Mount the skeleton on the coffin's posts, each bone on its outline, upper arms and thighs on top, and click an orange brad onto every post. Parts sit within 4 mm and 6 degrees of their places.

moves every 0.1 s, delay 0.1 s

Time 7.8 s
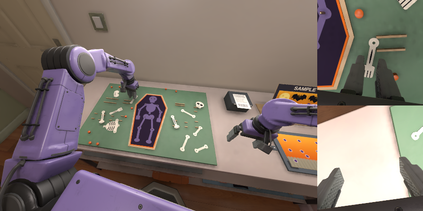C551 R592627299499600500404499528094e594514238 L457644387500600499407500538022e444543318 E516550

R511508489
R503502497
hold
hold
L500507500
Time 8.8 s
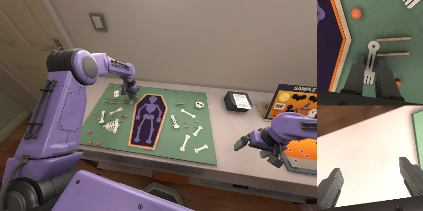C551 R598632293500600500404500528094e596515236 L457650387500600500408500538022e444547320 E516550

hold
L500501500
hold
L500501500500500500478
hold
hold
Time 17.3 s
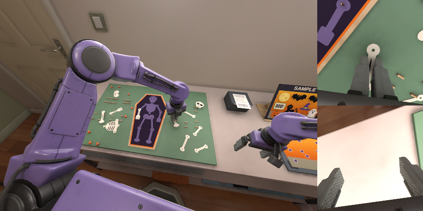C551 R598632293500600500404500528094e596515236 L521643343500600501597500523011e460540314 E516550

L451492469499520501500
L444498464499522501500
L443501463499523501500e449486491
L450507466499521500500e455493493
L459511472499518500500e465498495
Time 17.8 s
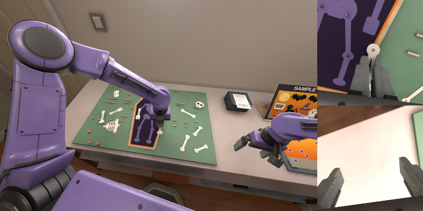C551 R598632293500600500404500528094e596515236 L500640330500600500600500494011e441531311 E516550

L471512481499513500500e479501498
L482510488500508501500e488502500
L491506494500504501500e495502501
Le499501500
hold
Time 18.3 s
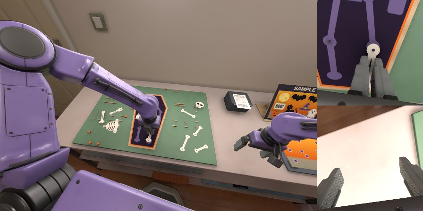C551 R598632293500600500404500528094e596515236 L490645323500600500598500478011e431531310 E516550

hold
hold
L501502500
L501505501
L501507501
L500507500
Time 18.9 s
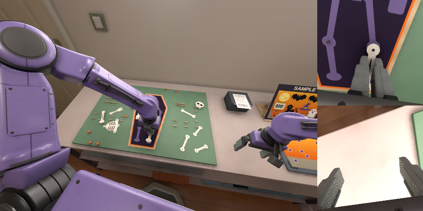C551 R598632293500600500404500528094e596515236 L490646323500600499598500478011e432531310 E516550

L500509500
L500510499
L500508500
L500504500
hold
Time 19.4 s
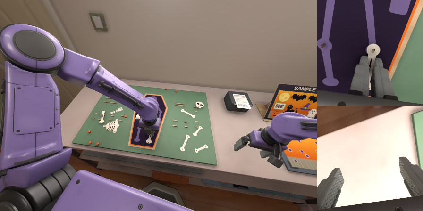C551 R598632293500600500404500528094e596515236 L490649323500600499598500478011e434533311 E516550

hold
L500500500500500500516
hold
L500500500
hold
L500498500
L500489500
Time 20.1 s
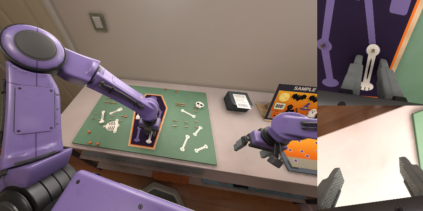C551 R598632293500600500404500528094e596515236 L490649323500600500598500478027e434533311 E516550

L498479500500499500500
L487475500500497500500
L472478500500495500500
L453486501500492500500
L440493501500491500500
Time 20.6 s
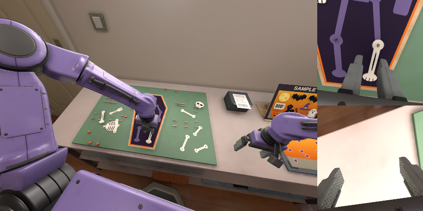C551 R598632293500600500404500528094e596515236 L486642323500600500598500481027e427529307 E516550

L432497501500489500500e440503470
L430499501500489500500
L430502501500489501500
L432505500500490501500
L441511499500491501500
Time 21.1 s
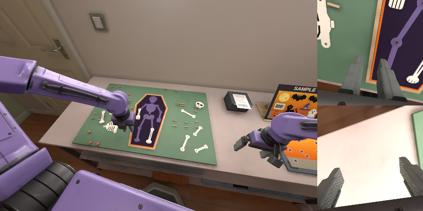C551 R598632293500600500404500528094e597515237 L458640324501600500600499496027e402530293 E516550

L452515499500492501500
L469513500e494500490
L485507501500497501500
hold
L499500500
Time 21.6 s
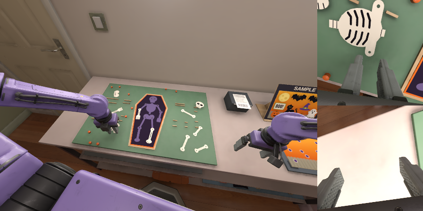C551 R598632293500600500404500528094e597515236 L440645324501600500600499506027e393532284 E516550

hold
L499501500
L499508500500500501500
L499515500
L499517499
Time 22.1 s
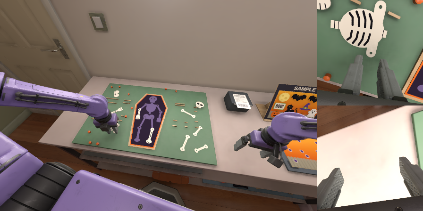C551 R598632293500600500404500528094e596515236 L440645324500600500600500507027e394532285 E516550

L500515499
L500509500
hold
L500501500
hold
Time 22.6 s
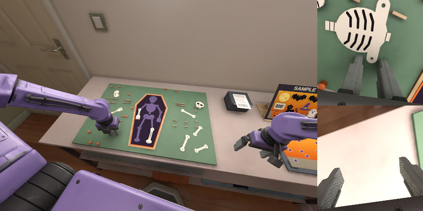C551 R598632293500600500404500528094e596515237 L439651324500600500600500507026e395534289 E516550

hold
L500501500500500500473
hold
hold
hold
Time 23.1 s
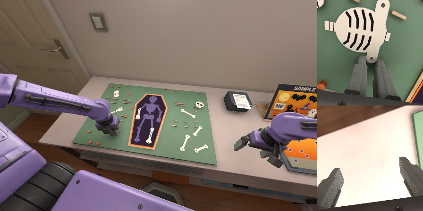C551 R598632293500600500404500528094e596515237 L439651324500600500600500507016e394534289 E516550

L499493500
L499480500
L507471506500495500500
L519471515500487501500
L535479528500477501500
L550489540500468500500
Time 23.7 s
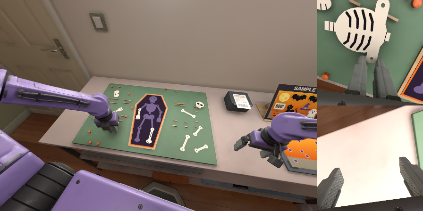C551 R598632293500600500404500528094e597515237 L442643326500600500599500513016e396529286 E516550

L561496549500462499500
L567500552500460499500
L569500552500459499500
L569500551501459499500
L569500552501459499500
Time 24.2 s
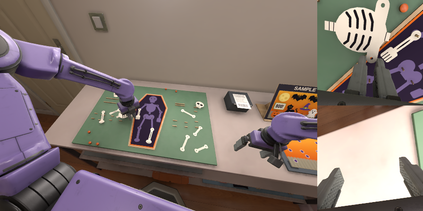C551 R598632293500600500404500528094e596515236 L468640347498600499575502566016e428528307 E516550

L568501553501459499500
L563504549501461499500
L555508542501466499500
L542511532501473500500
L527512522501482500500
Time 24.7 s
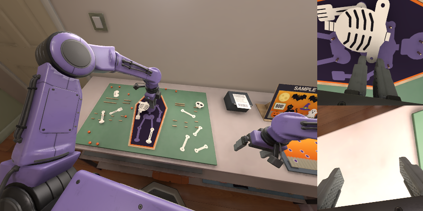C551 R598632293500600500404500528094e596515236 L493641366499600498532502595016e450537314 E516550

L514509513501489500500
L504505507
hold
hold
hold
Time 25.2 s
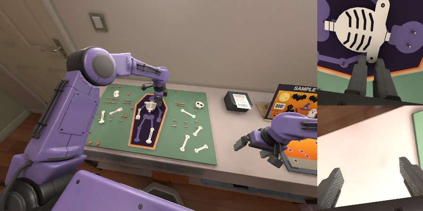C551 R598632293500600500404500528094e596515236 L501645372500600499515501599016e458544317 E516550

hold
L500502500501500500500
L500504500
L500506500501500499500
L500508500
L500510500
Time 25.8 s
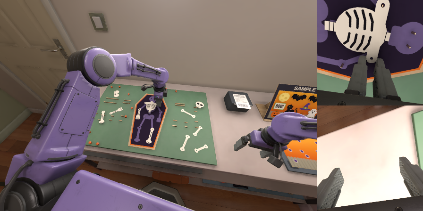C551 R598632293500600500404500528094e596515236 L501646372500600500515500599016e458544317 E516550

L500511500
hold
L500504500
hold
hold
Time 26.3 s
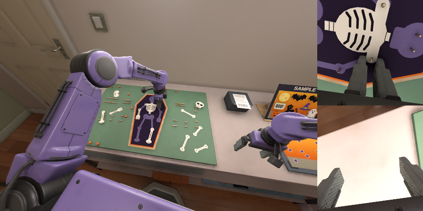C551 R598632293500600500404500528094e596515236 L501649372500600500514500599016e459546318 E516550

hold
L500500500500500500510
hold
hold
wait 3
L500499500
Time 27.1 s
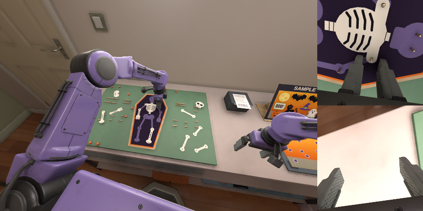C551 R598632293500600500404500528094e596515236 L501649372500600500515500599026e459546318 E516550

L500489500
L500479500
L500474500
L500477499
L499485499
L500493500
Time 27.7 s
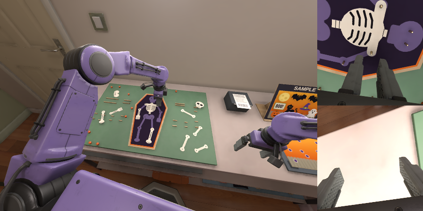C551 R598632293500600500404500528094e596515236 L501642372500600500515500599026e457542316 E516550

hold
hold
hold
B500500499
B500500491
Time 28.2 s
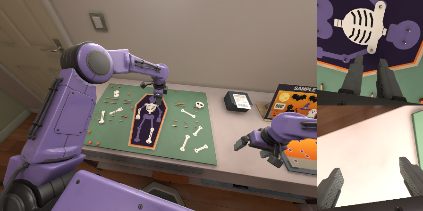C551 R598632293500600500404500528094e596515236 L501640372500600500515500599026e457541316 E516550

B500500476
R501500499 B500500458
L502499499 B500500444
R502500498 L503499499500501501500 B500500435
B500500432
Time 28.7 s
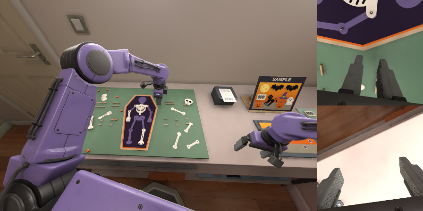C551 R598632293500600500404500528094e596515239 L501640372501600500515500599026e455541314 E516550

B500500434
B500500441
B500500453
B500500469
R499500501 L498500500 B500500486
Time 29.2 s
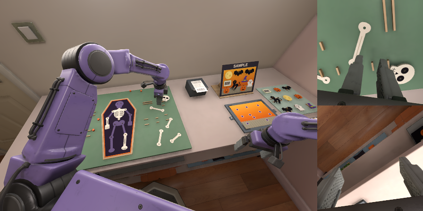C551 R598632293500600500404500528094e596515237 L501640372500600500515500599026e456541315 E516550

R498500502 L497500501
L497500501
hold
hold
hold
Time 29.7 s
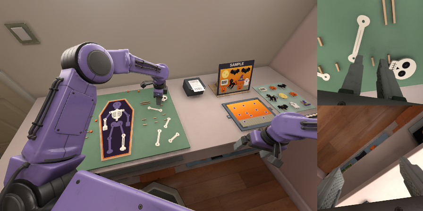C551 R598632293500600500404500528094e597515236 L501640372500600500515500599026e457541315 E516550

hold
hold
L485500495500496500496
L469500488500492500500
L449499481500487500500
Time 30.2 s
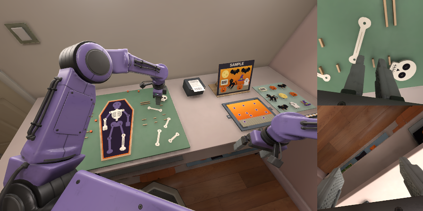C551 R598632293500600500404500528094e596515236 L498640371500600500513500599022e456541315 E516550

L437499476500484500500
L429500473500482500500
L428500472500481500500
L427500472499481500500
L427500472499481500500
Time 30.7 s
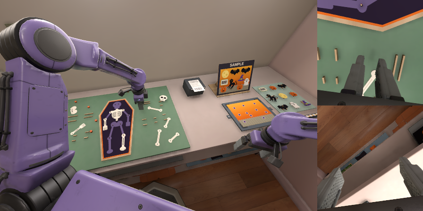C551 R598632293500600500404500528094e596515236 L471640361500600501488499599022e442528309 E516550

L426500472499481501500
L426500472499481501500
L427500472499481501500
L427500472500481500500
L427500472500481501500
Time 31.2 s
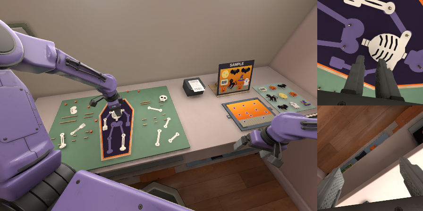C551 R598632293500600500404500528094e596515236 L439640349501600500461500592022e426521299 E516550

L426500472500481501500
L426500473499481501500
L426500473499481501500e476498478
L426502473499481501500e486498485
L427503473499481501500e496499494
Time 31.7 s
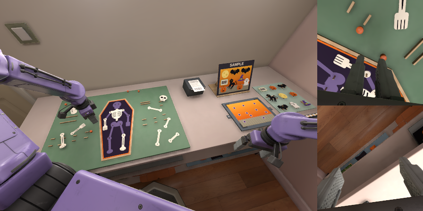C551 R598632293500600500404500528094e596515237 L408640337501600500436500577022e412519287 E516550

L436509476500483501500e499503504
L448513481500486501500e495508508
L467512489500491501500
hold
hold
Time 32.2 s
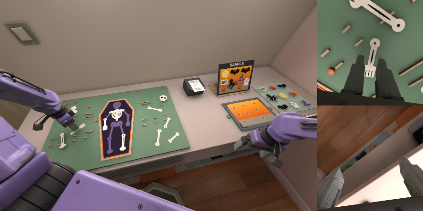C551 R598632293500600500404500528094e597515236 L386644329501600500422501562022e409520287 E516550

hold
hold
L500500500
L499502500
L499508499
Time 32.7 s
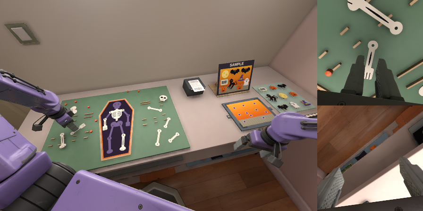C551 R598632293500600500404500528094e596515236 L385645329500600500421500562022e409521287 E516550

L499514499
L500517499500501500500
L500515500
L500509500
L500504500
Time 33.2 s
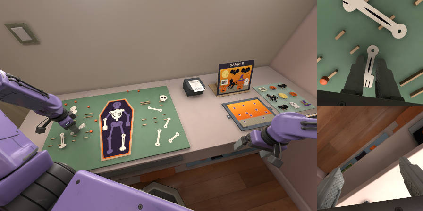C551 R598632293500600500404500528094e596515236 L385650329500600500422500562022e407524290 E516550

hold
hold
hold
L500501500500500500478
hold
hold
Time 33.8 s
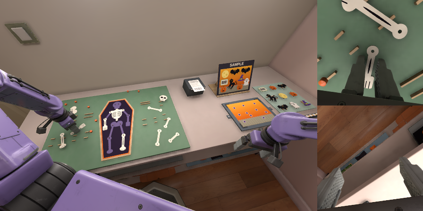C551 R598632293500600500404500528094e596515237 L385651329500600500422500562010e407524291 E516550

hold
L500493500
L500480500
L505471501500506500500e514483487
L515472503500516500500e518482489
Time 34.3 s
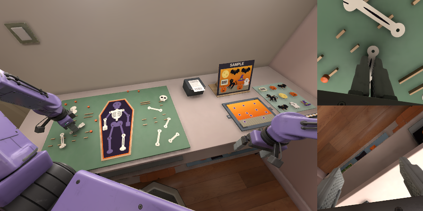C551 R598632293500600500404500528094e597515236 L385647329500600500422500563010e408523289 E516550

L529480507500530500500
L541489512500541500500
L550495514499547500500
L553498515500550500500
L555499514500551500500
